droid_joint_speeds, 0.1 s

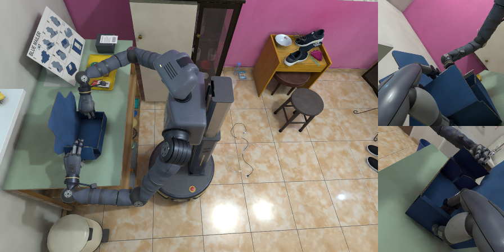R joints 68 37 -71 82 108 -69 -61, 544 -96 48, 0 9 -100, -11 99 9, 4, tips 16 35 124, 23 54 124, 7 54 122, -10 44 56, -22 41 50. L joints 30 25 -10 73 121 -85 -81, 541 140 95, 5 -85 -52, -3 52 -85, 96, tips 15 13 123, 24 -106 124, 7 -106 125, -10 -40 66, -22 -39 60. Torso joints 604. Base. Camera 88 562 1184, -8 -47 -88, -100 1 8

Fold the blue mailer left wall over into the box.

[0.00, 0.00, 0.00, 0.00, 0.00, 0.00, 0.00, 1.00, 0.000, 0.000, 0.000, 0.000, 0.000, 0.000, 0.000, 0.000, 0.000, 0.000, 0.000, 0.000, 0.000, 0.000, 0.000, -0.04, -0.09, 0.03, 0.09, 0.05, 0.07, 0.01, 0.00, 0.000, 0.000, 0.000, 0.000, 0.000, 0.000, 0.000, 0.000, 0.000, 0.000, 0.000, 0.000, 0.000, 0.000, 0.000, 0.000, 0.000, 0.000, 0.00]
